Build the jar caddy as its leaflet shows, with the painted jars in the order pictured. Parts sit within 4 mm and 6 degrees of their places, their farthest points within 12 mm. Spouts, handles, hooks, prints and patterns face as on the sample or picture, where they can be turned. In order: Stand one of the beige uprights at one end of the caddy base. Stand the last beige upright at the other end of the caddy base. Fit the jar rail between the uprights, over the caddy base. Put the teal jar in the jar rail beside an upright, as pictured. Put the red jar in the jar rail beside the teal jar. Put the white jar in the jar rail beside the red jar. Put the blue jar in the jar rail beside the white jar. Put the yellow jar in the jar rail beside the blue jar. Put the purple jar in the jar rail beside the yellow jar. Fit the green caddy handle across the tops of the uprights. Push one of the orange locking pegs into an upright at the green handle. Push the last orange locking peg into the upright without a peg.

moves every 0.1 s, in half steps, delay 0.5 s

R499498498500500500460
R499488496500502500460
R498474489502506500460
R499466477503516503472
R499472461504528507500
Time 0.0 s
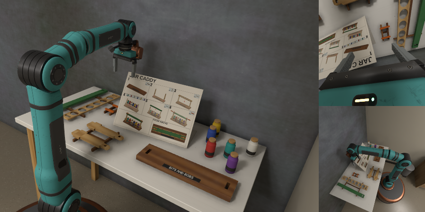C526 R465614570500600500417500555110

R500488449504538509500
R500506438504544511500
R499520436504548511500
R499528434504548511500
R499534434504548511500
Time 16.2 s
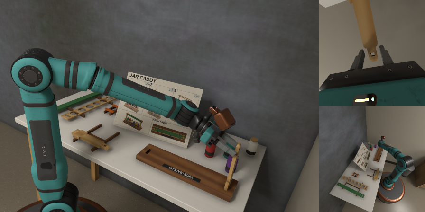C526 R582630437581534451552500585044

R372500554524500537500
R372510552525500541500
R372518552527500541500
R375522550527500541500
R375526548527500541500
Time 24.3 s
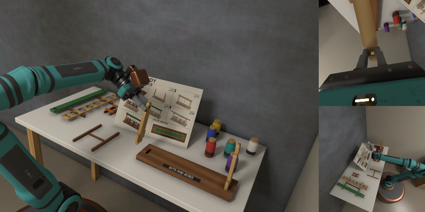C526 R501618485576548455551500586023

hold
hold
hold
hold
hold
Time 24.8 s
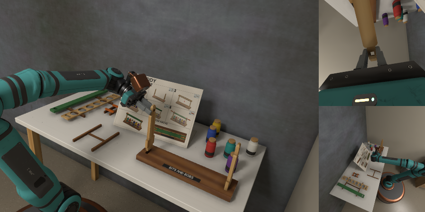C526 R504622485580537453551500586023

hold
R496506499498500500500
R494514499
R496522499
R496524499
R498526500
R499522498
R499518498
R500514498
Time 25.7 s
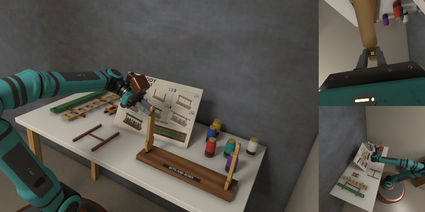C526 R504623485580537452551500586023

hold
hold
hold
R500516498
R500524498
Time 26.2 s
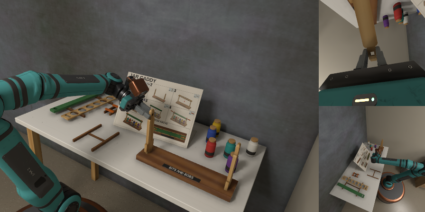C526 R503627485580536452551500586023

R502532499
R502532499
R502526499
R500516498
R501508496
R501500496
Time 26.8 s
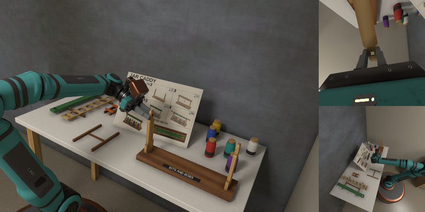C526 R503628485580535452551500586023

R501498496
hold
hold
hold
R498498500500502502521
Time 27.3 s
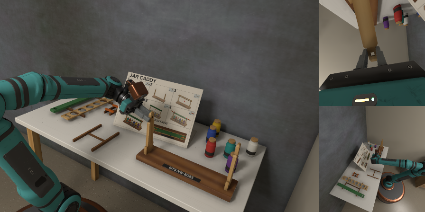C526 R503630485581535452551500586024

hold
hold
R500498500500500500500
R498496500
R486486507
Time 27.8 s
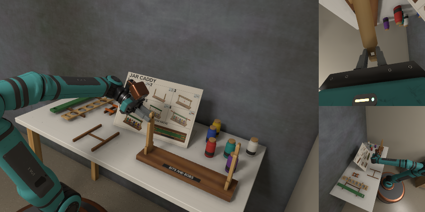C526 R504630485580536452551500586024

R472474516
R452458530500500502500
R436450542499498506536
R426458560496494516500
R421470574492492525500
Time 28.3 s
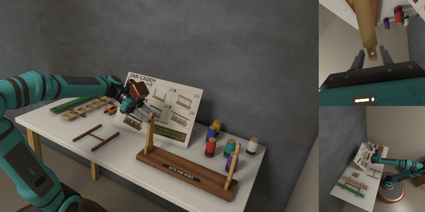C526 R504630485580537452552501586044

R422488584490488535500
R425500589486484540500
R431508590488482542500
R433514589488480542500
R435518589490478543500
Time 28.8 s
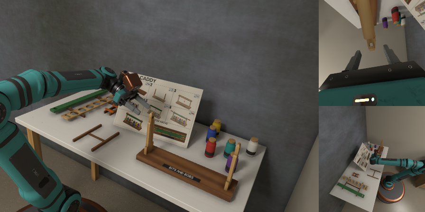C526 R494623491579539453550503586076

R436520587490478543500
R436522587492476543500
R436524585492474543500
R436526585492474541500
R436526587495472540500
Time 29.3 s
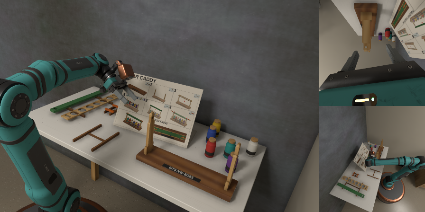C526 R477623511571556457535524590080

R436530587495472540500
R436532587496470540500
R438534586497468538500
R438536588499468537500
R436536587501466537500
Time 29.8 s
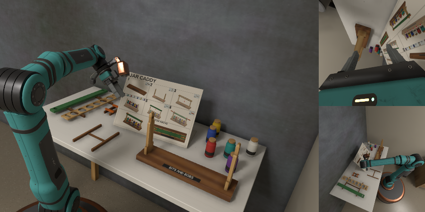C526 R464628529558573464510537592080

R436538587501466537500
R436540587504466536500
R436542587504466534500
R436544587506464534500
R436546587507464532500
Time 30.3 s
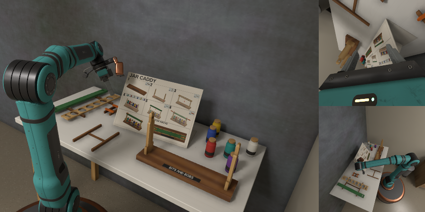C526 R451635548544586473479539590080

R438548588509464533500
R438552588511464531500
R438558588511462531500
R438562586513464530500
R445566575512468526500
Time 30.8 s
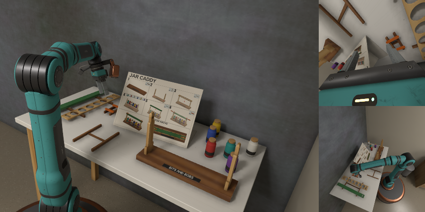C526 R439642564529594482452530582080

R454566561511474521500
R469560542509480514500
R482550524
R491532510
R497516503
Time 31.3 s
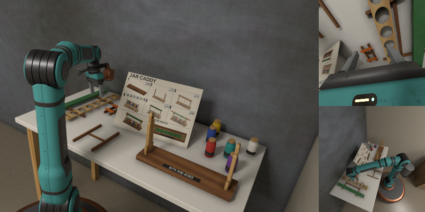C526 R424655584509599494425510566080

R500504500
hold
hold
hold
hold
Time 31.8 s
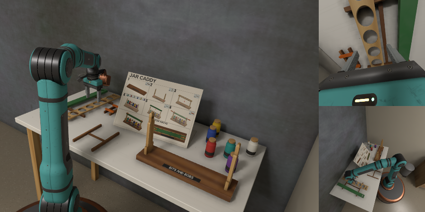C526 R419666591501600499418502557080

R501496496
R503496497
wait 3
R501510496501498502500
R501524496503498503500
R501536496
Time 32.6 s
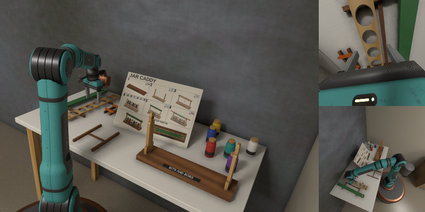C526 R419666592501600499418501557080

R500540498
R500536498
R500530498
hold
R500506498
hold
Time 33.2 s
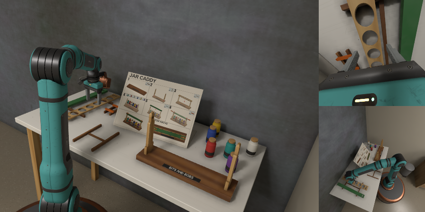C526 R419671591500600500418500557080

R500498498500500500460
R500498498500500500460
R500498498500500500460
R500498498500500500460
R500498498500500500490
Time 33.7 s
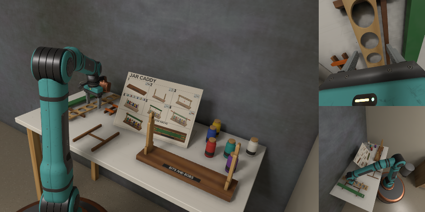C526 R419676591500600500418500557080

R500498498500500500490
R500498498500500500490
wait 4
R500478498
R500456498
R503420495502502499500
R507390489502504499500
R514368483503506497500
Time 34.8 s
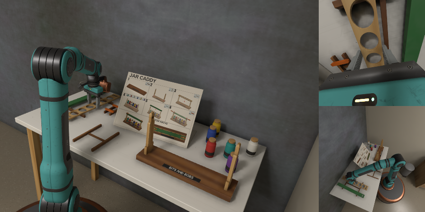C526 R419676591500600500418500557058

R523360475503510497500
R533360467501514494500
R541362458503518495500
R547368452504520493500
R555372443506522493500
